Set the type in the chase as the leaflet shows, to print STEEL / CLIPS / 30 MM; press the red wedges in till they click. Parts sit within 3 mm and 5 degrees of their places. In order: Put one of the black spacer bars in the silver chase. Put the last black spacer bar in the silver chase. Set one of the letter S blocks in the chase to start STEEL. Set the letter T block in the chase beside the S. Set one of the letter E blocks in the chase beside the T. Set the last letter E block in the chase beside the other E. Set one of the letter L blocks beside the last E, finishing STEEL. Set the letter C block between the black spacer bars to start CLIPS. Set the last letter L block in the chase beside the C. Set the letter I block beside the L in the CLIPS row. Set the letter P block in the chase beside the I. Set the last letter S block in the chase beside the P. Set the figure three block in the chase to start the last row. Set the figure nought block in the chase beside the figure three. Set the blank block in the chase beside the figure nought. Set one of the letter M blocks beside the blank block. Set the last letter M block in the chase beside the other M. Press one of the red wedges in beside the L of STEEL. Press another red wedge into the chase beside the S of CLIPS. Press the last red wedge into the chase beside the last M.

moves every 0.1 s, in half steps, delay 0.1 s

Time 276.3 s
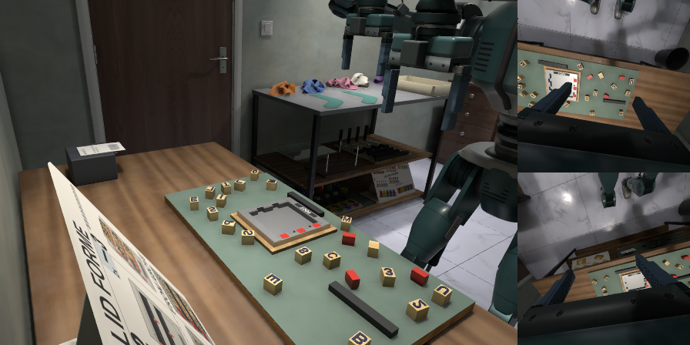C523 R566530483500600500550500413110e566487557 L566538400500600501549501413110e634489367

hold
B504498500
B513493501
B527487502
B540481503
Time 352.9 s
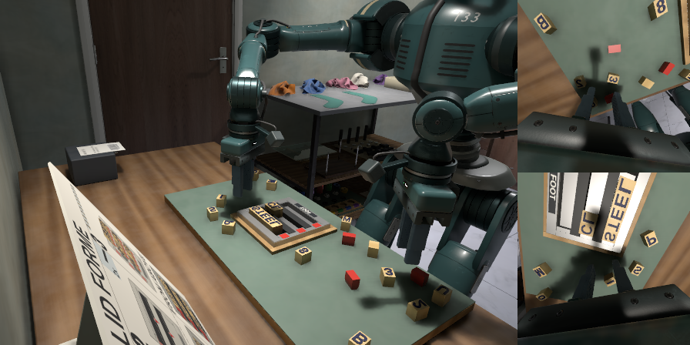C523 R493592434500600500460500408032e503514505 L561584371499600501508499600032e627506341

R452506523500462500500
R479502510500482500500
hold
R500500500502498501500
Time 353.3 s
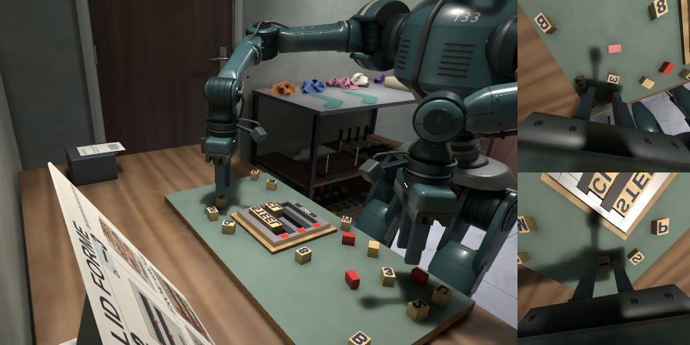C523 R484593439501600500484500401032e503515508 L561584371499600501508499600032e627506341

hold
hold
hold
R498506499
R498512499
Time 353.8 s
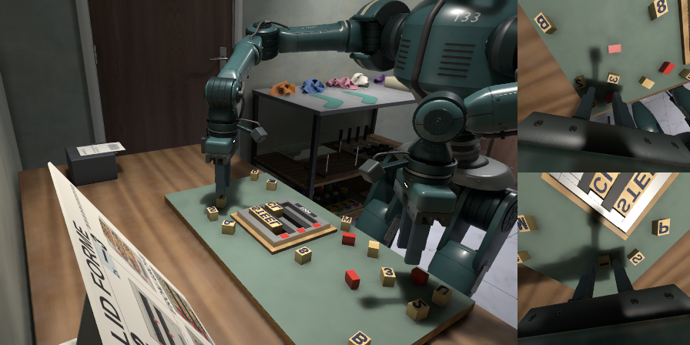C523 R484593439500600501484501401032e503515508 L561584370499600501508499600032e627506341

R500520500
R500524500
R500522500
R500516500
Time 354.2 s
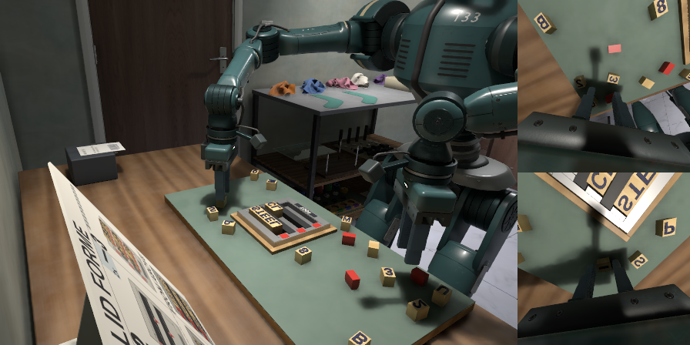C523 R484597439500600501484501401032e503517507 L561584371499600501508499600032e627506341

R500508500
R500504500
hold
R500500500500500500482
R500500500
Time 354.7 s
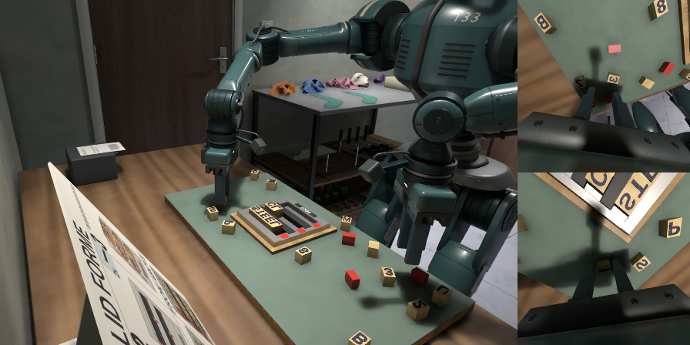C523 R484599439500600501484501401032e503519507 L561584370499600501508499600032e627506341

hold
hold
hold
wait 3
R500494500
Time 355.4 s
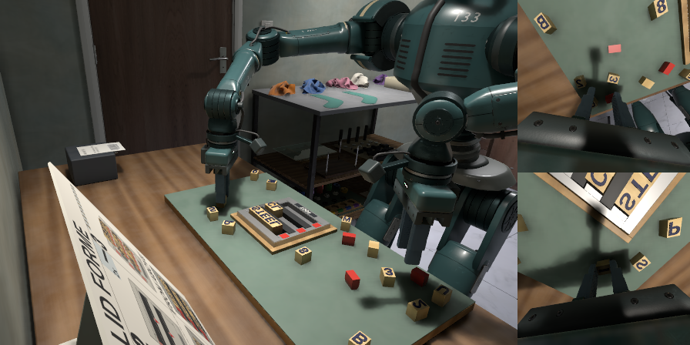C523 R484599439500600501484501401023e503519507 L561584370499600501508499600032e627506341

R500486500
R500468500
R503454499500502500500
R513454493500510500500
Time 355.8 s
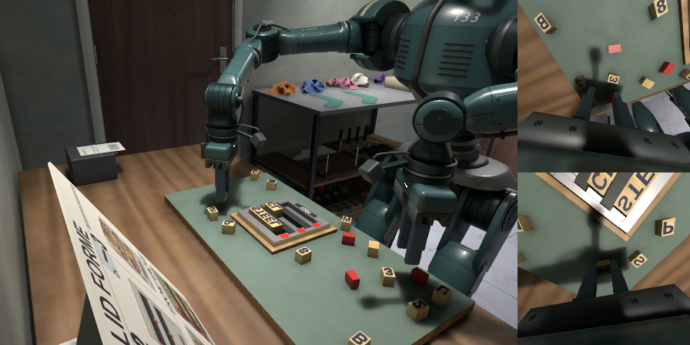C523 R484594439500600500484500401023e503517507 L561584370499600501508499600032e627506341

R528464485500520500500
R554480470500538500500
R578490455500556500500
R596498446500568500500
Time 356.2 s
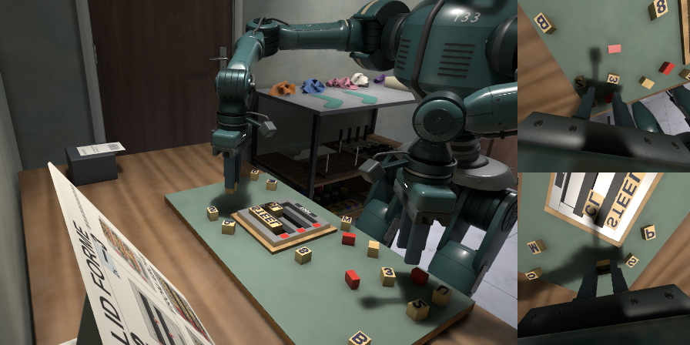C523 R492588434500600500465500406023e503513507 L561584371499600501508499600032e627506341

R602502443498572499500e509496448
R595508448498568499500
R581510457500558500500
R553510471500540500500
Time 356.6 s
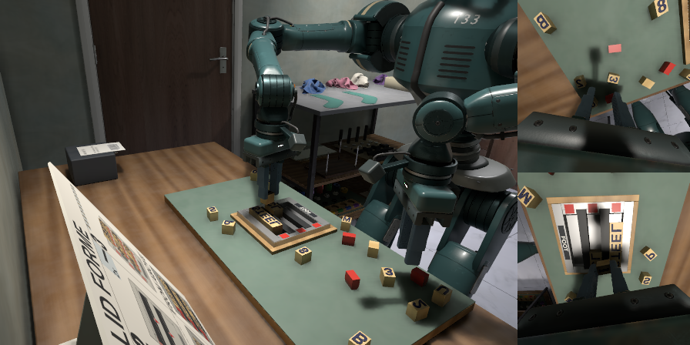C523 R511588424500600500425500433023e505513497 L561584370499600501508499600032e627507341

R529510483498522499500
R510508494
hold
R500502500500500500500
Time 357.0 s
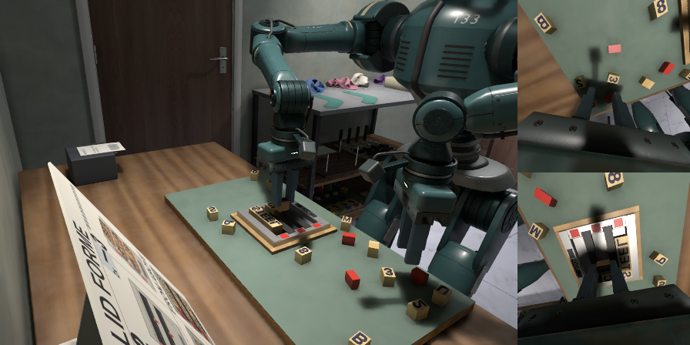C523 R517590420501600500417500445023e506514492 L561584371499600501508499600032e627507341

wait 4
R499502502
R497506501
R497514501
R500518500
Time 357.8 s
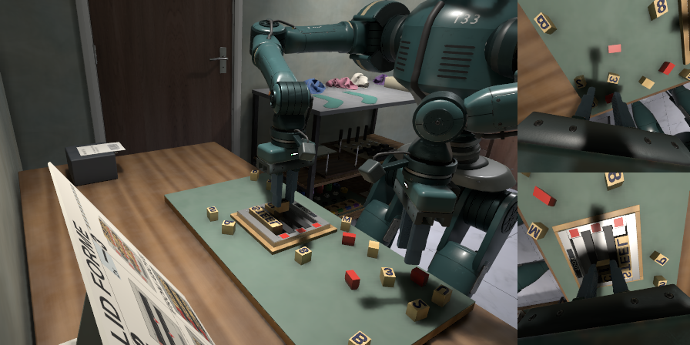C523 R517591421501600500417500445023e506514492 L561584371499600501508499600032e627507341

R502516501
R500512500
R499512502
R499512502
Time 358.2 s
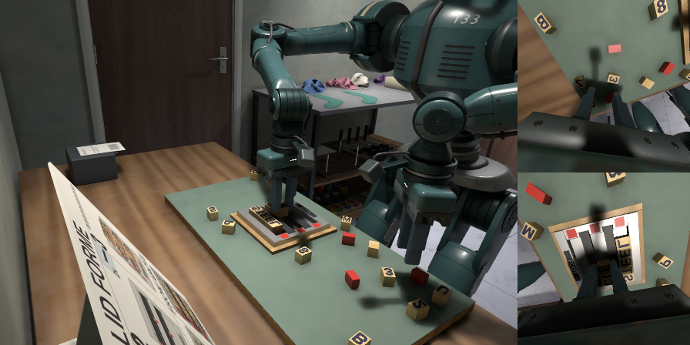C523 R517594421501600500417500445023e506516492 L561584371499600501508499600032e627507341

R499512502
R497510501502502501500
R499508502
R499504502
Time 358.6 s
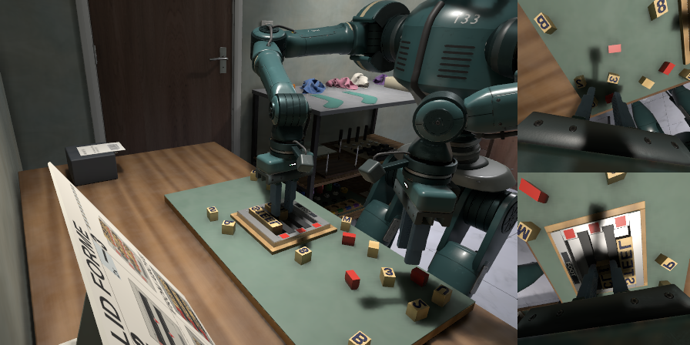C523 R517596421501600500416500445023e506517492 L561584370499600501508499600032e627507341

hold
R499502502
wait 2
R499500502500500500510
R500500500500500500509
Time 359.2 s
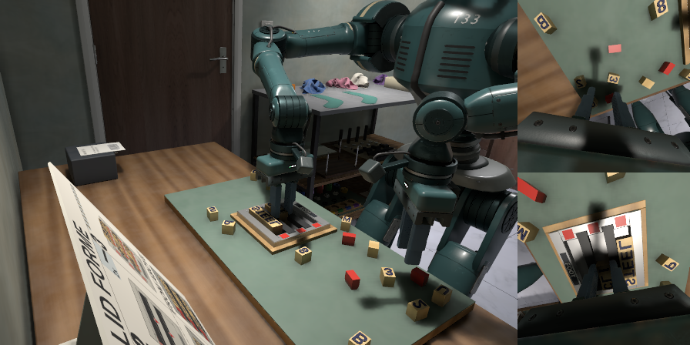C523 R517597421500600500416500446023e507518492 L561584370499600501508499600032e627507341

R500500500
hold
hold
R500494500
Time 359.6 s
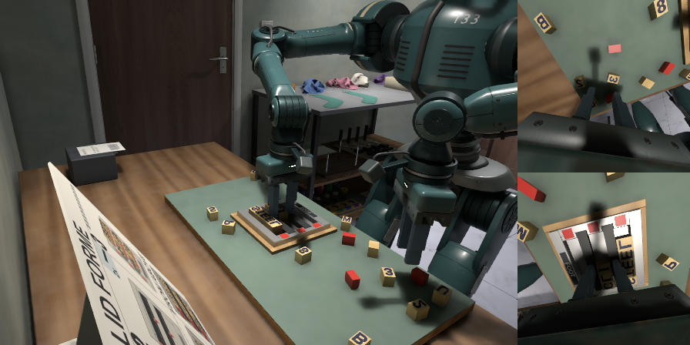C523 R517597421500600500416500446032e507518492 L561584370499600501508499600032e627507341

R500484500
R498470499
R493464496500504500500
R475472487500520500500
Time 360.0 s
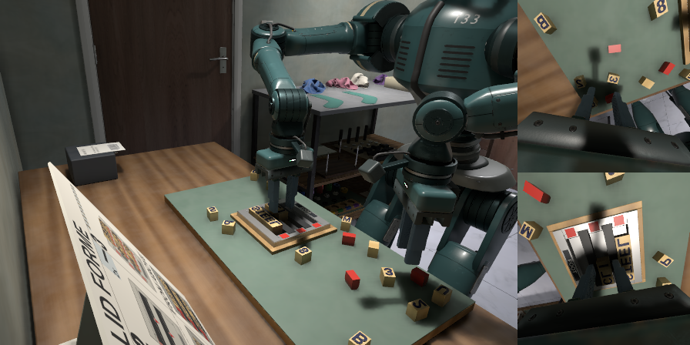C523 R516593421500600500416500446032e506516492 L561584370499600501508499600032e627507341

R454488480500538500500
R426500468500558500500
R408508461500572500500
R406512460500576500500
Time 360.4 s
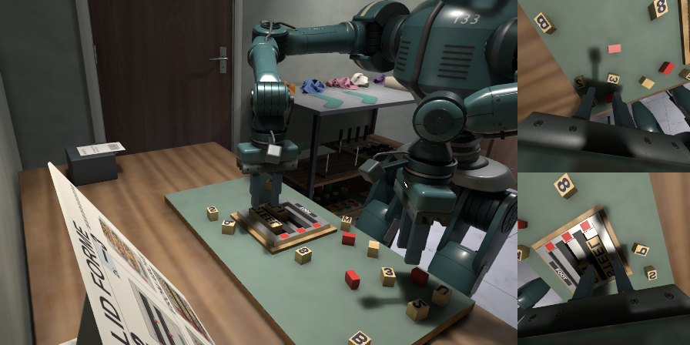C523 R505591416501600500403501475032e507515490 L561584371499600501508499600032e627507341

R419512465500566500500
R445508476499544502500
R471504487499524502500
R488502496499510502500
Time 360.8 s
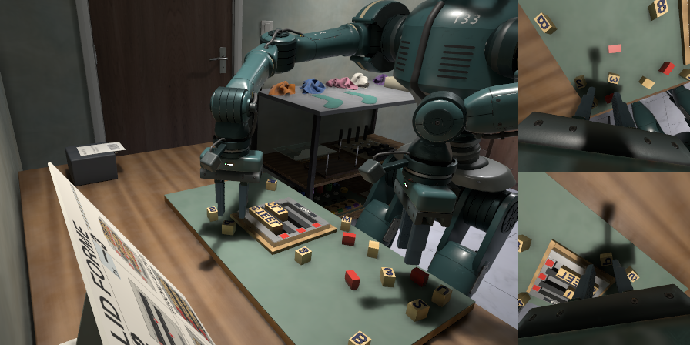C523 R491593409501600500401501514032e512519480 L561584370499600501508499600032e627507341

hold
hold
hold
hold
R499504497
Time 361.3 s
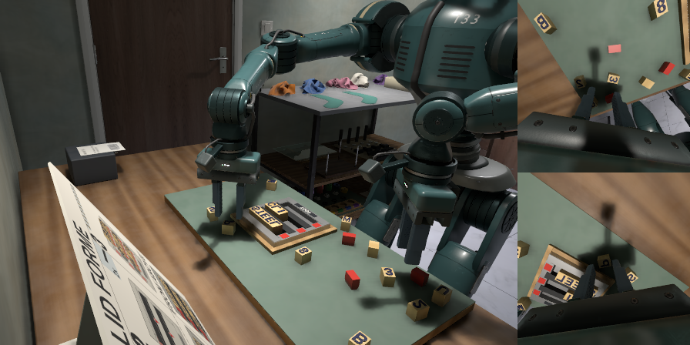C523 R490593409501600500401500517032e512520479 L561584370499600501508499600032e627507341

R497512496
R499520497
R498524499
R500522500
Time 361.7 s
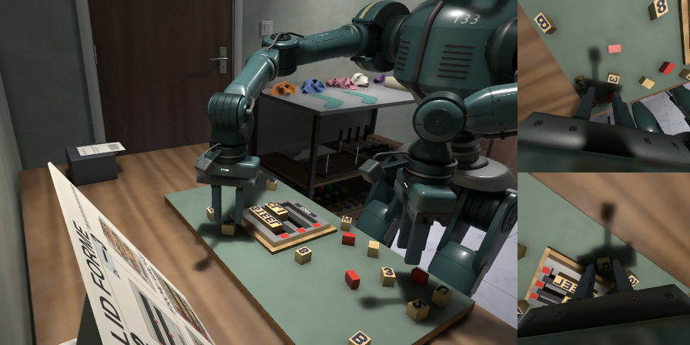C523 R489596409501600500401501517032e513521478 L561584370499600501508499600032e627507341

R500516500
R500510500
hold
hold
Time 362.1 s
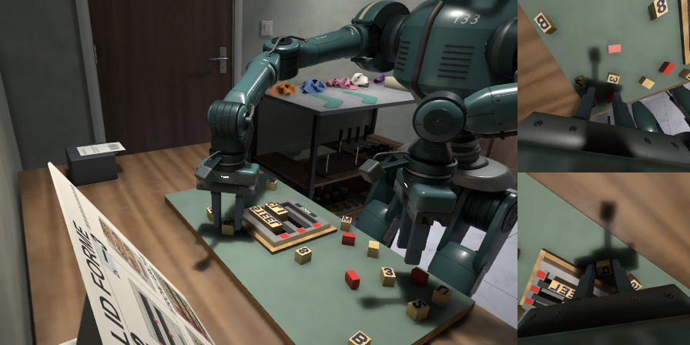C523 R489599409501600500401500517032e514523477 L561584370499600501508499600032e627507341

R500500500500498500482
hold
hold
hold
hold
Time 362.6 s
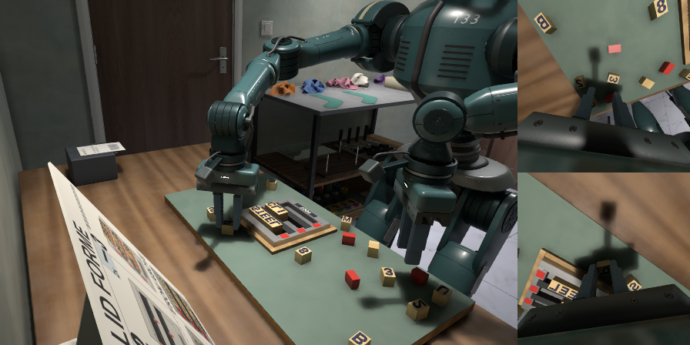C523 R489599409500600500401500516023e514523477 L561584370499600501508499600032e627507341

hold
R500494500
R500486500
R500468500
R504454502500498500500
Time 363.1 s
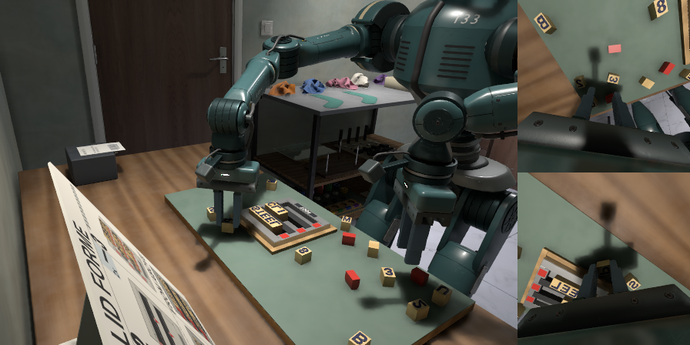C523 R489597409500600500401500516023e514523477 L561584370499600501508499600032e627507341

R516452504500488500500
R538464509500474500500
R574480518500450500500
R602494526500428500500
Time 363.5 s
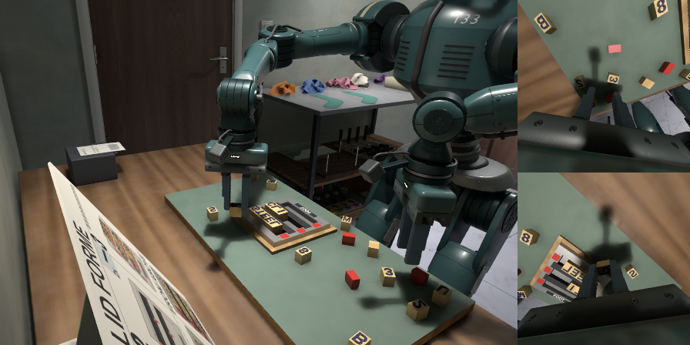C523 R495588410500600500400500503023e511517481 L561584370499600501508499600032e627507341

R611504529501420498500
R603510527503428499500e493492517
R572512517503448499500e498492508
R540510510501472498500
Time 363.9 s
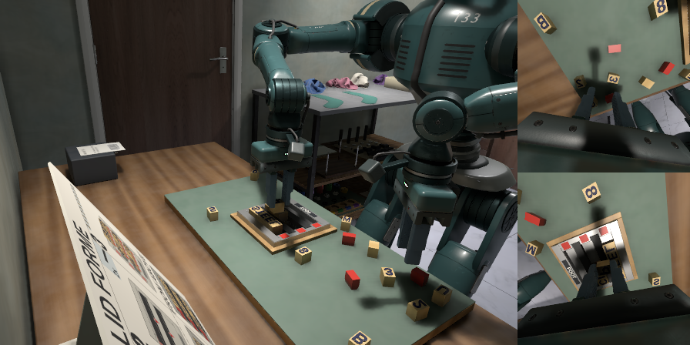C523 R516589416499600500412500453023e508514488 L561584370499600501508499600032e627506341

R516510504501488498500
hold
R500502500
hold
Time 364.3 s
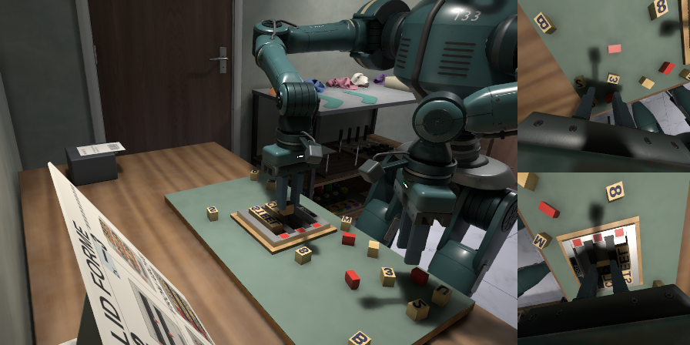C523 R519590417500600501416500446023e508514488 L561584371499600501508499600032e627506341

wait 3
R500504500498500499500
R501508498
R501514498498500499500
R500518500
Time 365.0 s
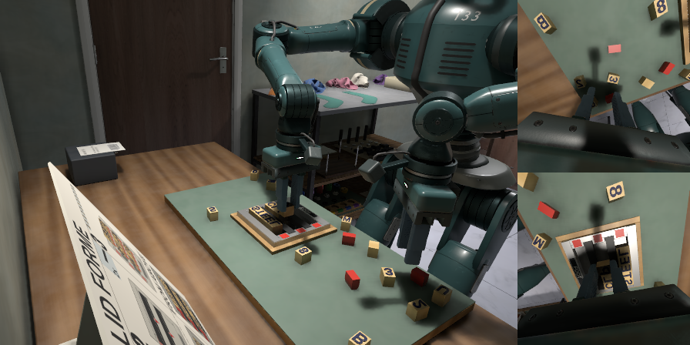C523 R520591416501600500416500446023e508515488 L561584371499600501508499600032e627506341

R499516502
R500512500
R500512500
R499512502
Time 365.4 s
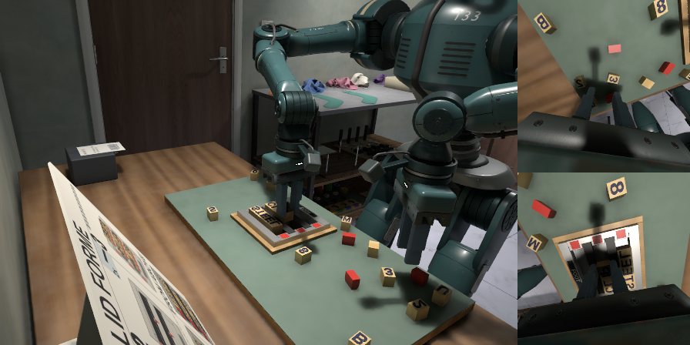C523 R520594417501600499416500446023e508517488 L561584370499600501508499600032e627506341

R499512502
R499510502
R500508500
R500504500
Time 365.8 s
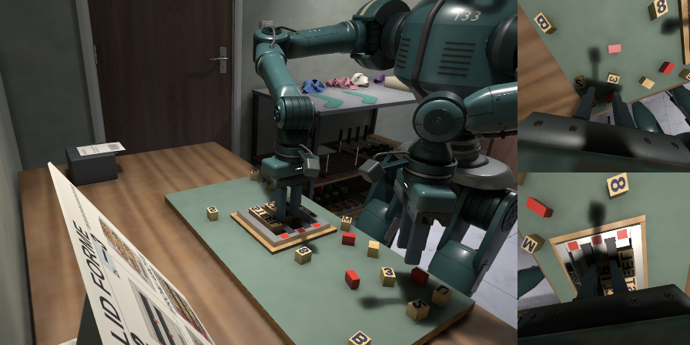C523 R519597417501600499416500446023e508518488 L561584370499600501508499600032e627506341

hold
hold
R500502500500500500510
R500502500500500500509
hold
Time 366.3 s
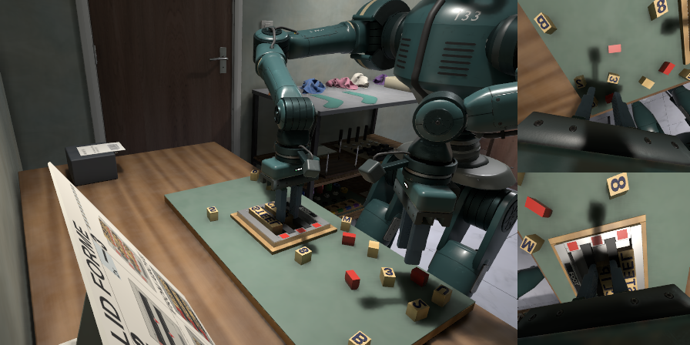C523 R519597417501600499416500446025e508518488 L561584370499600501508499600032e627506341

hold
R500496500
R500488500
R500478500
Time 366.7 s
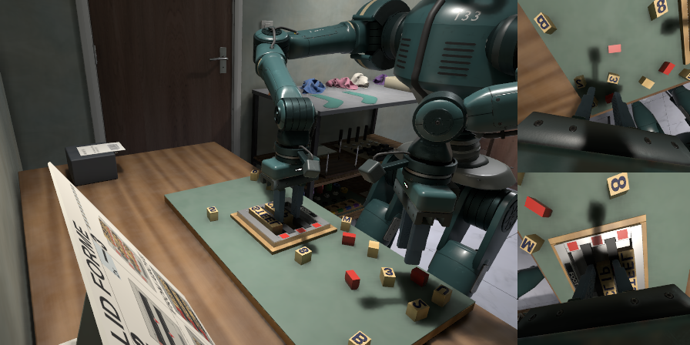C523 R519597417501600499416500446032e508518488 L561584370499600501508499600032e627506341

R497466501500498500500
R487466502500488500500
R473476504500472500500
R453490507500452500500
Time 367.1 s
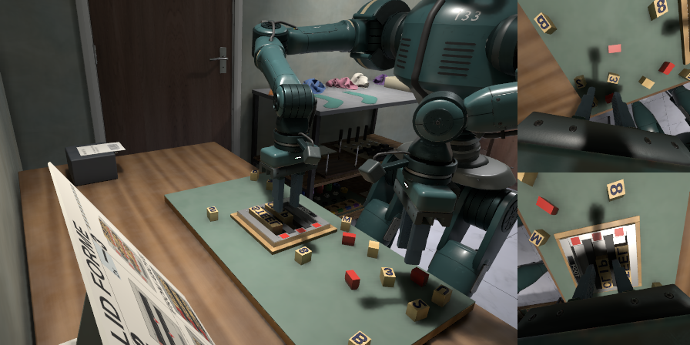C523 R518591417501600499419500441032e507515489 L561584370499600501508499600032e627506341

R434498511501432498500
R420500515501418498500
R417502516500412500500
R416504515499408502500
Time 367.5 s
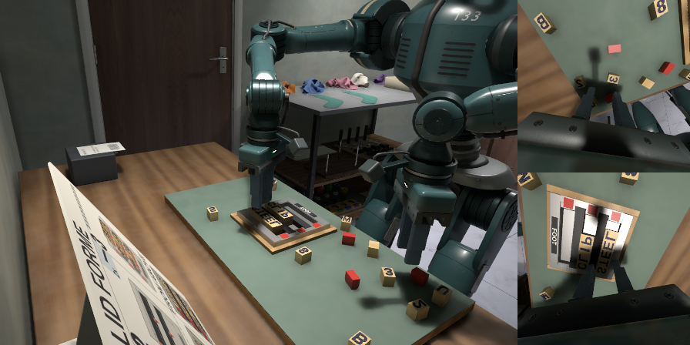C523 R504590419502600500458500409032e506515492 L561584370499600501508499600032e627506341

R416508515501408503500
R417510516502414501500
R428512512502424501500
R447510511500442500500
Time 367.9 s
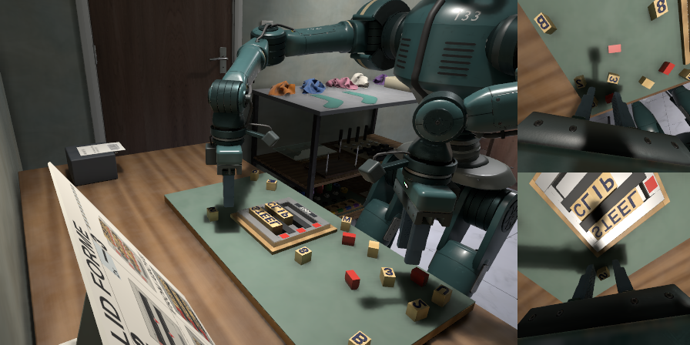C523 R486592422501600501519500402032e506517492 L561584370499600501508499600032e627506341

R470504505500464500500
R486500502500482500500
hold
hold
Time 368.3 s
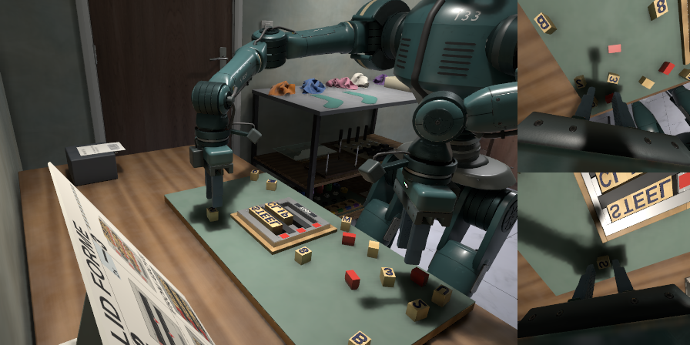C523 R481593423501600501541500409032e507518491 L561584370499600501508499600032e627506341

hold
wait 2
R499506502
R499514502
R499522502
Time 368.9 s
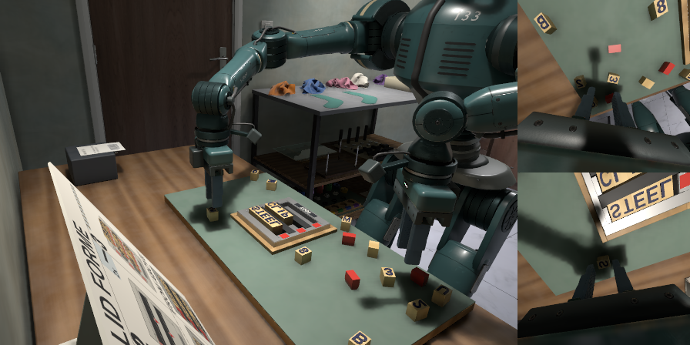C523 R481593423501600501541500409032e507519491 L561584370499600501508499600032e627506341

R500524500
R500522500
R499516497
hold
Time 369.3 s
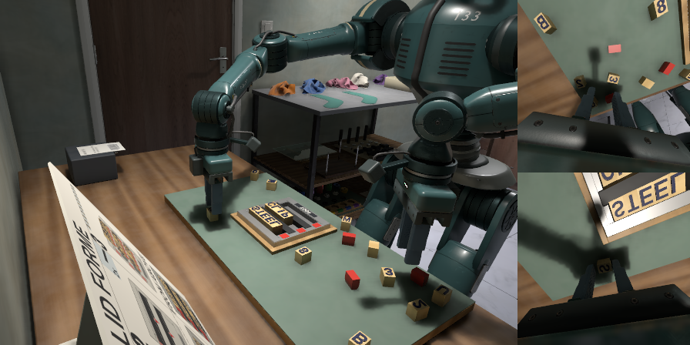C523 R480597424501600501541500409032e508521490 L561584370499600501508499600032e627506341

R500504500
hold
R500500500500500500482
R500500500
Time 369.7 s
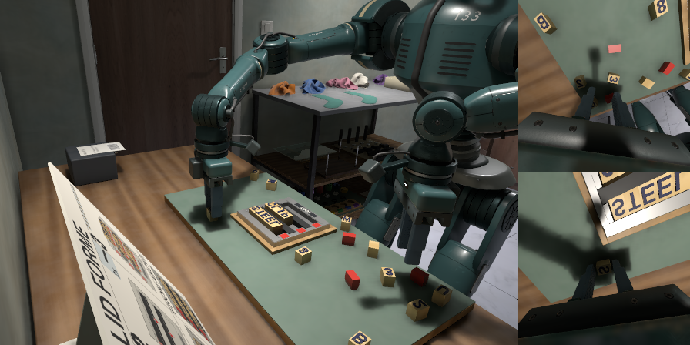C523 R480599423501600501541500409032e508522489 L561584370499600501508499600032e627506341

hold
hold
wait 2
R500494500
R500486500
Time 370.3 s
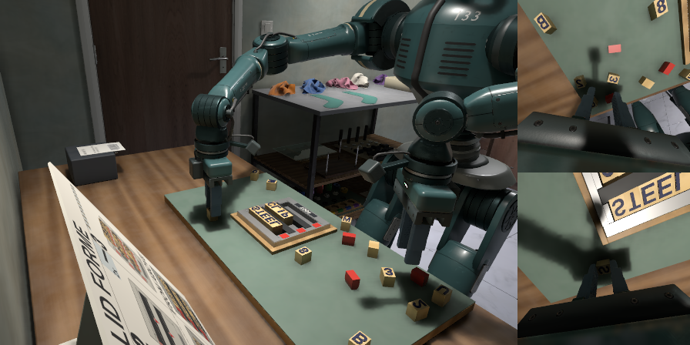C523 R480599423501600501541500409023e508522489 L561584370499600501508499600032e627506341

R500468500
R503454499500502500500
R511452497500512500500
R526464493500526500500
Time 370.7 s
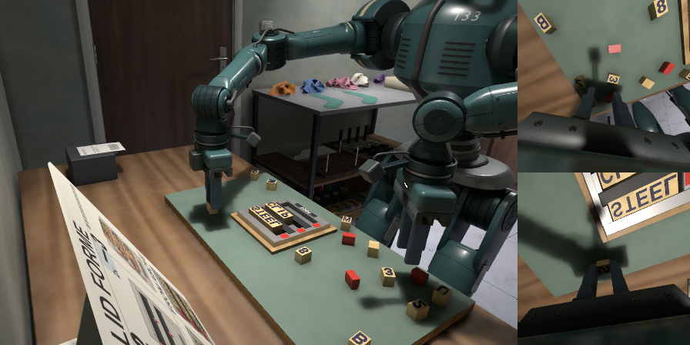C523 R480593423501600500541500409023e507519491 L561584370499600501508499600032e627506341

R552480486500550500500
R575492481500572500500
R589498476500586500500
R595500473500594500500e504490484
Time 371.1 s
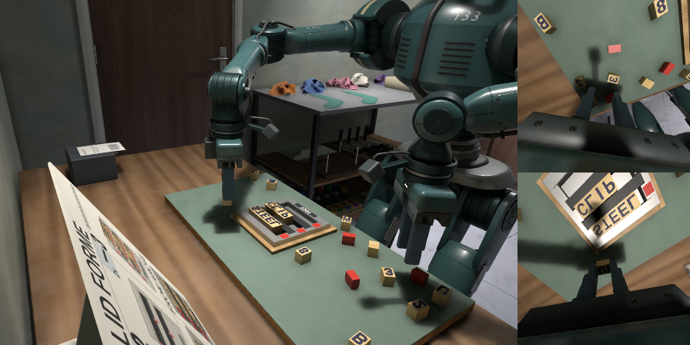C523 R490588421501600500509500400023e506515492 L561584371499600501508499600032e627506341

R598502472500598500500e507488479
R597502474498598499500
R588504478498588499500
R575510481500574500500
